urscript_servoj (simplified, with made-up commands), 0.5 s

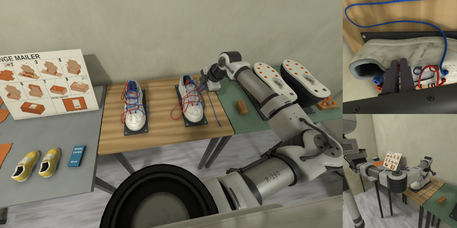R joints 83 86 -87 98 -84 70 96, 749 -243 106, 34 25 -91, -93 -7 -37, 4. Torso joints 616. Base. Head -9 54. Camera 243 -12 618, 59 -10 -80, -16 -99 0
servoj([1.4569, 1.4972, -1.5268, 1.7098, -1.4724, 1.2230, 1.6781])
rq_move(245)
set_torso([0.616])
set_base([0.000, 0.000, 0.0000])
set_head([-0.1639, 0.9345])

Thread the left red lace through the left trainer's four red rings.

servoj([1.4610, 1.5927, -1.5796, 1.7560, -1.5957, 1.2354, 1.8657])
rq_move(254)
set_base([0.000, 0.000, 0.0003])
